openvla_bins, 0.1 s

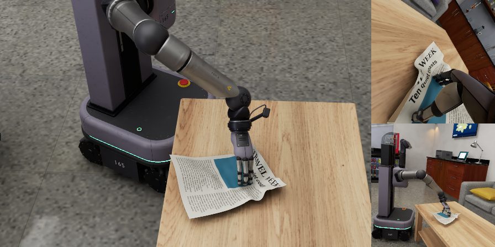R 165 128 1730, -2 76 65, 12 65 -75, 81, tips 13 -7 103, 18 89 104, 4 91 106, -10 90 102. Camera 1699, -5 -74 -67

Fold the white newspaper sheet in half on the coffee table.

128 122 122 128 128 128 255 128 127 128 128 128 128 128 128 128 128 128 128
